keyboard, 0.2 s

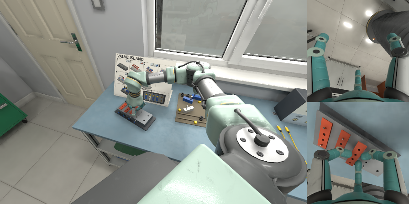R -112 568 476, -10 99 7, 83 12 -55, 21, tips 0 -24 133, 12 9 131, -14 9 131. L -435 295 -57, 0 100 0, 79 0 61, 142, tips 0 82 147, 71 -41 147, -71 -41 147. Base. Head -38 46. Camera 1392, 0 72 70, 100 0 0

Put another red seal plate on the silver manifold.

R> f4 x15
